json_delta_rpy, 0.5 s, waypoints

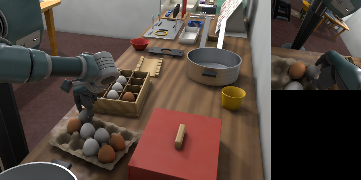R 372 -99 53, 1 -1 -100, -84 55 -1, 23, tips 15 21 124, 15 75 125, 6 44 74, -10 40 66, -22 39 60. Base. Camera 751 -740 566, -27 82 -50, 95 31 0

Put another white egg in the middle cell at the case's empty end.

{"arm": {"position": {"x": 0.0, "y": 0.1, "z": 19.3}, "grip": 0.05, "thumb": {"thumb_x": 1.8, "thumb_y": 24.1, "thumb_z": -6.6}, "index": {"index_x": 2.6, "index_y": -24.1, "index_z": -6.1}, "middle": {"middle_x": 0.0, "middle_y": 0.1, "middle_z": -5.8}, "ring": {"ring_x": 0.1, "ring_y": 0.0, "ring_z": -5.2}, "little": {"little_x": 1.7, "little_y": 0.5, "little_z": -4.6}}, "base": {"forward": 0.0, "left": 0.1, "turn_left": 0.0}}
